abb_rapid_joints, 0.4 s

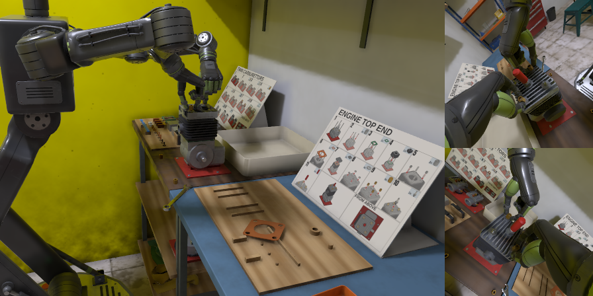R joints 107 30 -108 121 55 -68 92, 461 -33 242, 6 6 -100, 98 19 7, 7, tips 15 31 124, 15 64 126, 6 43 74, -10 40 66, -21 39 59. L joints 79 23 -68 67 108 -80 -55, 532 40 241, -6 -6 -100, 12 99 -7, 3, tips 13 -34 124, 16 -60 124, 6 -45 62, -10 -43 56, -22 -42 51. Torso joints 471. Base. Camera 112 -1225 559, 34 87 -35, 94 -35 4
T_ROB_R: MoveAbsJ [106.5,29.8,-108.0,120.7,54.6,-67.5,92.2], vmax, fine, tool0;
T_ROB_R: g_MoveTo 7.5;
T_ROB_R: Set_thumb [15.1,30.9,124.0];
T_ROB_R: Set_index [15.4,63.6,125.7];
T_ROB_R: Set_middle [6.2,43.2,74.2];
T_ROB_R: Set_ring [-10.1,39.7,65.5];
T_ROB_R: Set_little [-21.2,39.2,59.2];
T_ROB_L: MoveAbsJ [78.6,23.2,-68.4,67.2,108.5,-79.8,-55.1], vmax, fine, tool0;
T_ROB_L: g_MoveTo 3.3;
T_ROB_L: Set_thumb [13.4,-33.9,123.9];
T_ROB_L: Set_index [15.7,-59.7,124.4];
T_ROB_L: Set_middle [6.3,-44.7,62.2];
T_ROB_L: Set_ring [-10.1,-43.1,55.6];
T_ROB_L: Set_little [-22.0,-41.9,50.7];
Set_torso [471.0];
Set_base [0.0,0.0,0.0];

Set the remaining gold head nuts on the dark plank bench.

T_ROB_R: MoveAbsJ [106.5,29.8,-108.0,120.8,54.6,-67.7,92.5], vmax, fine, tool0;
T_ROB_R: g_MoveTo 1.6;
T_ROB_R: Set_thumb [15.1,34.9,125.0];
T_ROB_R: Set_index [15.4,57.6,125.7];
T_ROB_R: Set_middle [6.6,43.4,73.8];
T_ROB_R: Set_little [-20.9,39.3,59.3];
T_ROB_L: MoveAbsJ [78.6,23.2,-68.3,67.2,108.6,-79.8,-55.3], vmax, fine, tool0;
T_ROB_L: g_MoveTo 0.7;
T_ROB_L: Set_thumb [15.4,-37.9,124.9];
T_ROB_L: Set_index [15.7,-63.0,125.5];
T_ROB_L: Set_middle [6.3,-43.7,74.2];
T_ROB_L: Set_ring [-10.1,-40.1,66.6];
T_ROB_L: Set_little [-21.0,-38.9,59.7];
Set_base [0.1,0.0,0.0];
